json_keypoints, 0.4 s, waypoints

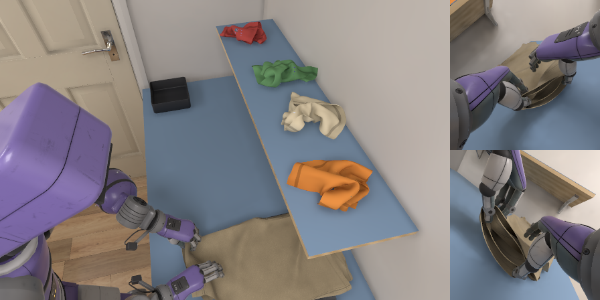R 365 25 799, 49 16 -86, 82 26 52, 79, tips 15 0 124, 21 94 125, 4 94 125, -13 94 121. L 332 120 824, 14 -4 -99, -95 28 -14, 0, tips 18 -43 124, 23 -57 125, 4 -55 125, -12 -51 122. Base. Camera 384 -259 1700, 13 64 -76, 97 -23 -3
{"right": {"points": [305.6, 6.5, 901.7, 324.4, 12.7, 773.4, 405.0, 38.0, 824.4], "thumb": [14.8, 0.3, 124.0], "index": [21.2, 93.8, 125.2], "middle": [4.2, 94.0, 125.2], "ring": [-12.6, 94.5, 121.3]}, "left": {"points": [315.6, 125.5, 942.7, 322.5, 123.3, 822.6, 341.5, 117.7, 825.4], "thumb": [18.0, -42.9, 123.7], "index": [22.8, -57.4, 125.2], "middle": [4.5, -55.2, 124.6], "ring": [-12.1, -50.9, 121.9]}, "base": [0.0, 0.0, 0.000]}

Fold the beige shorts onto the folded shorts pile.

{"right": {"points": [303.5, 5.6, 900.5, 324.0, 12.8, 773.9, 399.2, 36.2, 820.5], "thumb": [14.9, 3.1, 124.4], "index": [21.2, 87.8, 125.2], "middle": [4.1, 89.0, 125.2], "ring": [-12.6, 88.5, 121.3]}, "left": {"points": [315.9, 125.5, 943.0, 322.8, 123.4, 822.8, 341.8, 117.8, 825.6], "thumb": [20.5, -79.1, 102.0], "index": [19.2, -34.6, 114.3], "middle": [4.9, -44.1, 119.0]}}
